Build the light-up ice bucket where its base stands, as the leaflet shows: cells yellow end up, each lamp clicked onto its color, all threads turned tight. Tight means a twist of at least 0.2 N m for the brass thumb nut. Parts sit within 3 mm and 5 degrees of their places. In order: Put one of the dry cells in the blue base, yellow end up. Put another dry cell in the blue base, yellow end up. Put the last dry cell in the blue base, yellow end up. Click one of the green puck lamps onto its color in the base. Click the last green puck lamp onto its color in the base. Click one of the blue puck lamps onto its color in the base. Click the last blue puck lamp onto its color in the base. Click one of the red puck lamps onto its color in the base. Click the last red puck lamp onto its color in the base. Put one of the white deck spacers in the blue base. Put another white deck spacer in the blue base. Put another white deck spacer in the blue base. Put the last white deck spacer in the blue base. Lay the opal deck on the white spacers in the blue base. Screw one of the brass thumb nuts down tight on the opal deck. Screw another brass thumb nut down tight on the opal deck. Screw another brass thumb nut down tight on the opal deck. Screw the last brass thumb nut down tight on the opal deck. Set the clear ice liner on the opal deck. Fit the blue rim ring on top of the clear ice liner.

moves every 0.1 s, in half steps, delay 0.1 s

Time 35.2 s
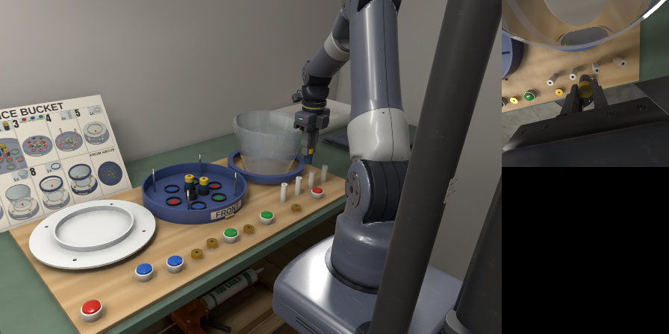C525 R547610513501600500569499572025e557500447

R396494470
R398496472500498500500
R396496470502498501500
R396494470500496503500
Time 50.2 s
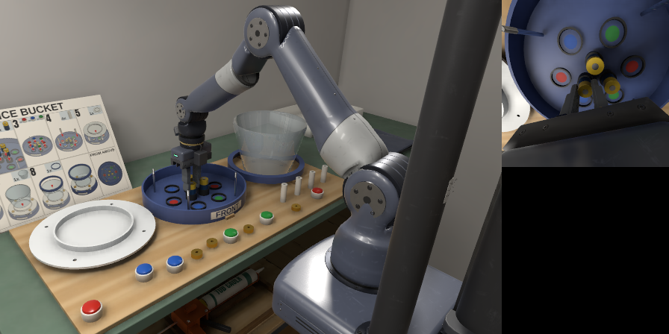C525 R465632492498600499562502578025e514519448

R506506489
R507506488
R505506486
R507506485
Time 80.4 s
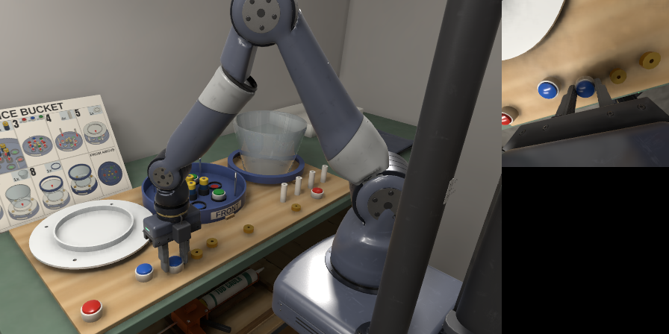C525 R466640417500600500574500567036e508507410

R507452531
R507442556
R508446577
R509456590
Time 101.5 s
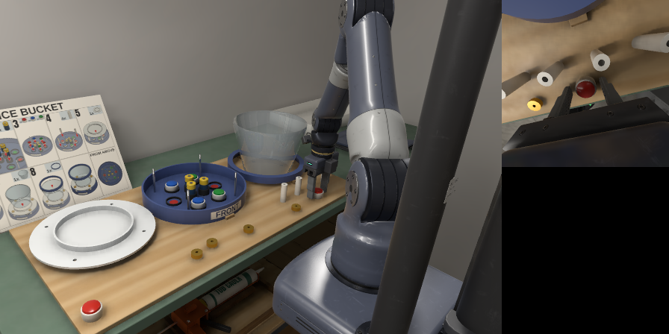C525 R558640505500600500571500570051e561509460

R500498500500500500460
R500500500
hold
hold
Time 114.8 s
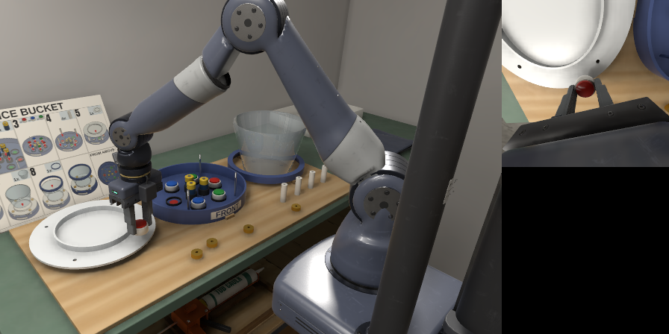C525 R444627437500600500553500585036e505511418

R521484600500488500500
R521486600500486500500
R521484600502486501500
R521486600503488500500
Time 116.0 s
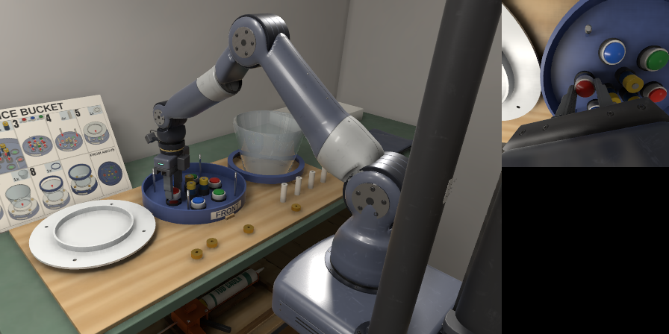C525 R454635485500600501534499594036e507523444

hold
hold
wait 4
R503498500499500502500
R503500500
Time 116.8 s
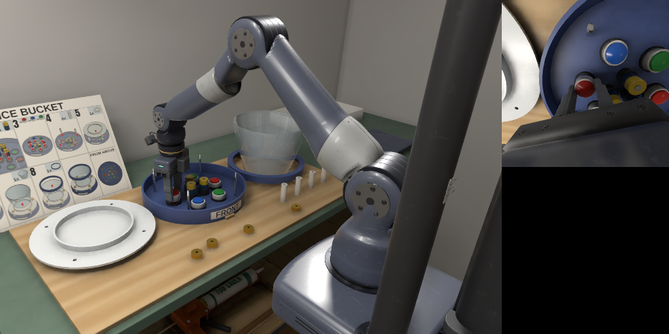C525 R454636485500600501533499594036e507523444

R503506500
R501510498
R501510498
R503508500
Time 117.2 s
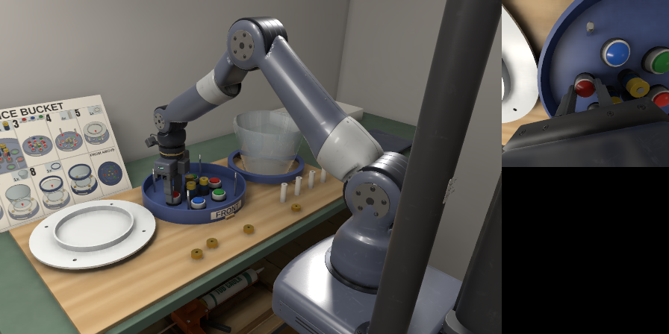C525 R454638485500600500533500594036e506524445

R503510500
R503512500
R503518500
R503522500
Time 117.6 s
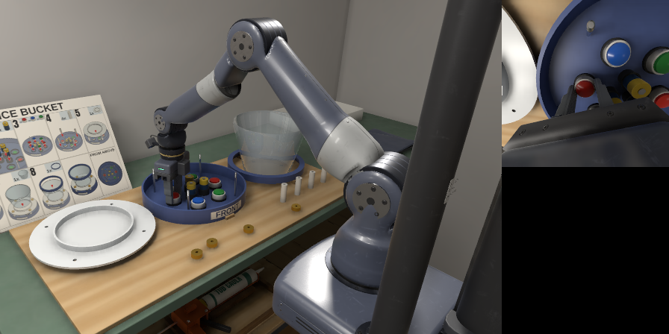C525 R454638485499600500533500594036e506524445

R501524498
R501520498
R501514498
R501510498
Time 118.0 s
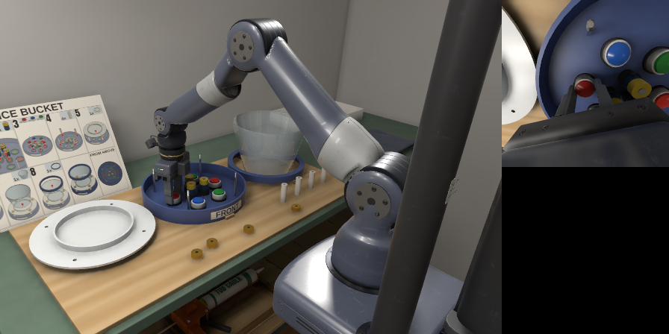C525 R454638485500600501533500594036e506525445

R501504498
R501500498
R501494498
R501492498
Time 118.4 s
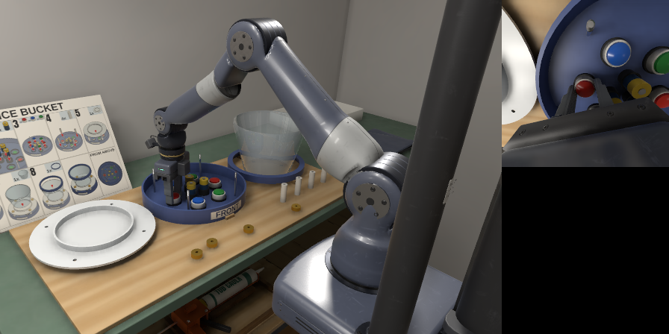C525 R454638485500600500533500594036e506525445

hold
hold
R501496498500500500512
R501498498
hold
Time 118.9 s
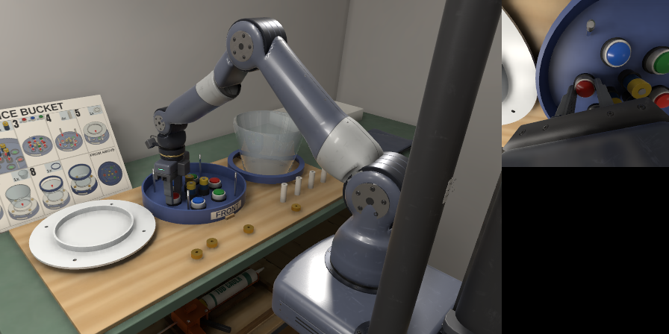C525 R454638485500600501533499594041e506524445

R503498500
R503486500
R506468499
R516442499500502500500
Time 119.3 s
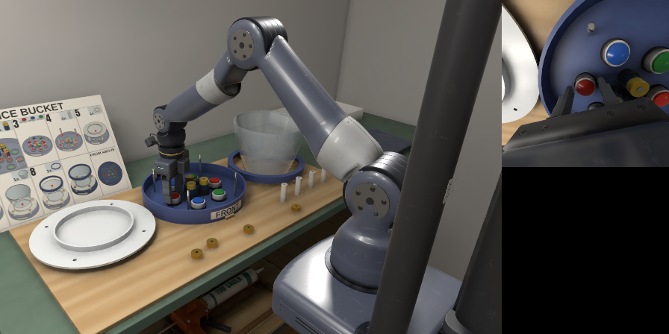C525 R454636485500600500533500594048e506524445

R531424499500506500487
R559434495500510500500
R583456494500514500500
R597478492500516500500
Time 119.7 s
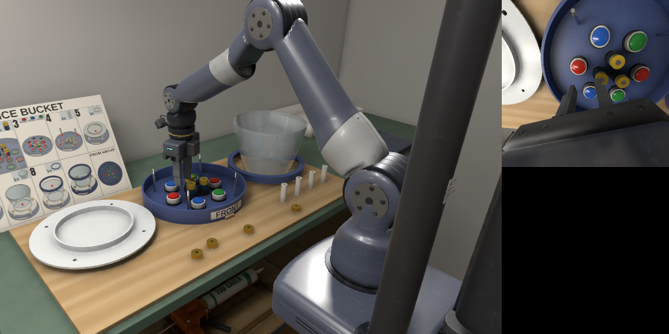C525 R463622485500600501538499592035e514514441

R605492492500516500500
R604498497498516499500
R604500502498516499500
R604500510500518500500
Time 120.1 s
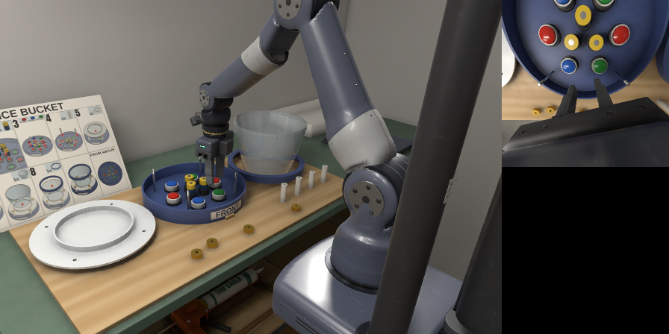C525 R485620484499600500549500587035e527504438

R603498514500518500500
R601498520500516497500
R598500528500516497500
R598500533500516500500
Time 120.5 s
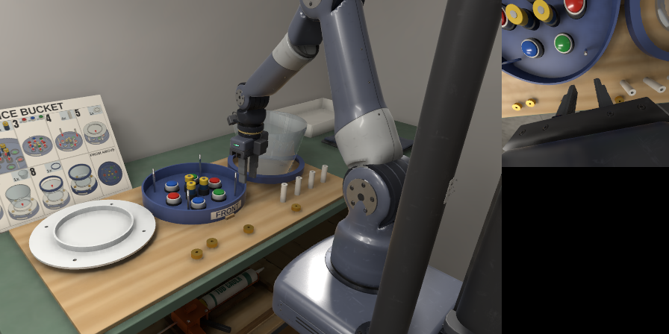C525 R508620487500600500560500580035e538499438

R597500535500516500500
R585502531501516498500
R572508525501514498500
R546512516
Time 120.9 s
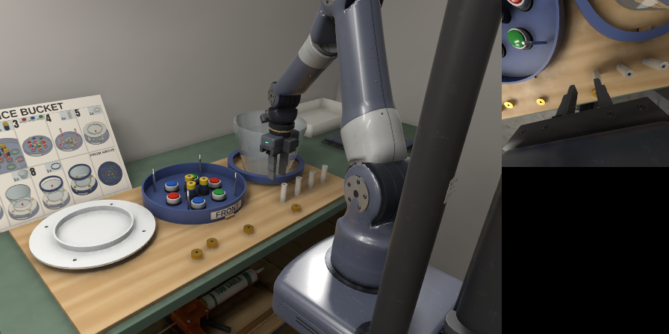C525 R527621494499600500570500572035e548498441

R524514508500502497500
R508510503501502498500
hold
R501498498500500500500
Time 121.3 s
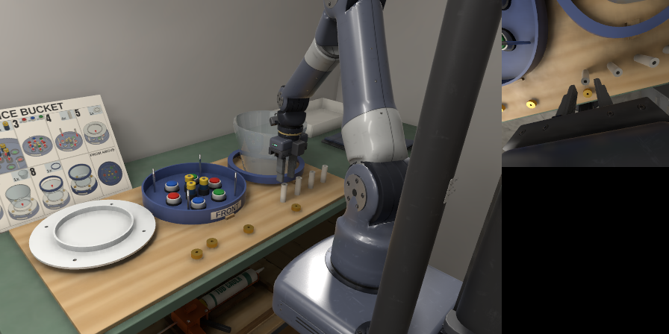C525 R532623496500600500571500570035e550499444

R500498500
hold
hold
hold
hold
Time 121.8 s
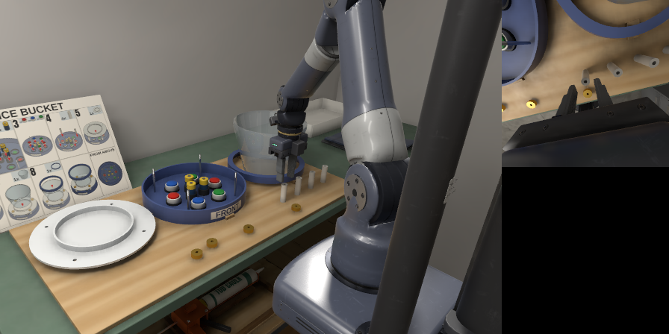C525 R532623496500600500571500570035e550499444

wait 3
R500510500
R500520500
R501530498
R501536498
R500530500
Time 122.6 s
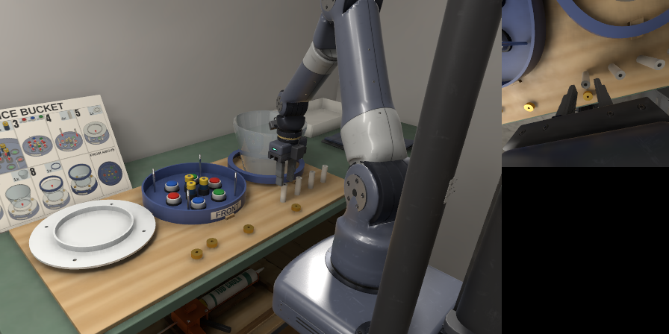C525 R532627496500600500571500570035e549501447

R500518500
R501508498
hold
hold
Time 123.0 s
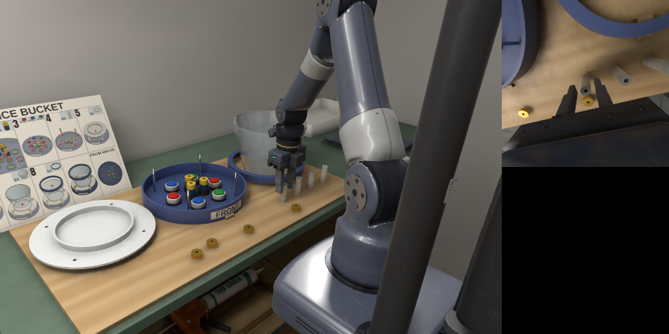C525 R532632496500600500571500570035e548504450

R500498500500500500465
hold
hold
hold
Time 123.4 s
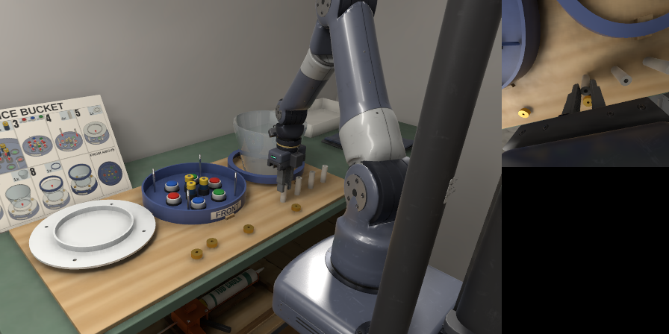C525 R532632496500600500571500570018e548504450

hold
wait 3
R501482498
R498462499
R487440497500496500500
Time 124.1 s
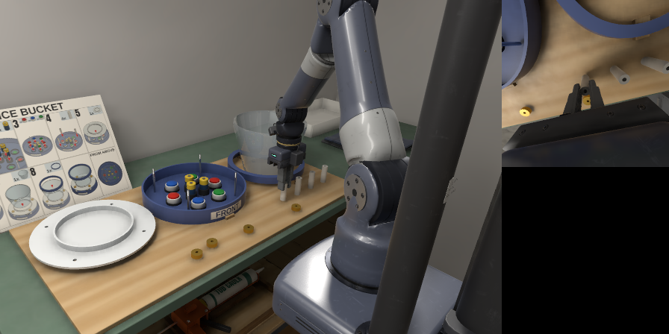C525 R532630496500600500571500570017e548503449

R469428501500492500500
R440434502500486500500
R415442502500480500500
R402450502499476502500
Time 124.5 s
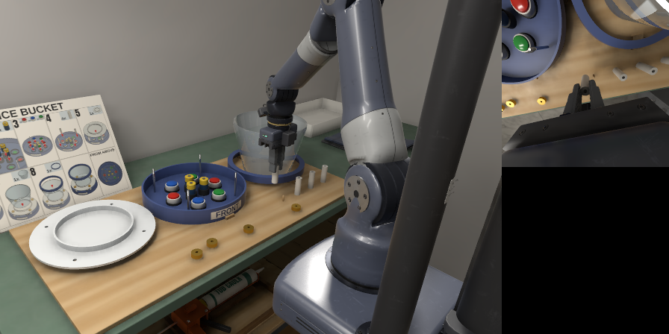C525 R519614497501600501564499577017e546498439

R401456504499474502500
R409470503500476500500
R422484503500482500500
R453504502499490502500
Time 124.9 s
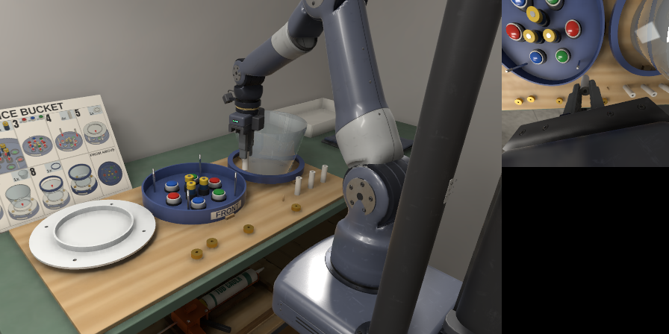C525 R501607497501600501550499586017e540499439

R482518501499494502500
R497514500
R501504498
hold
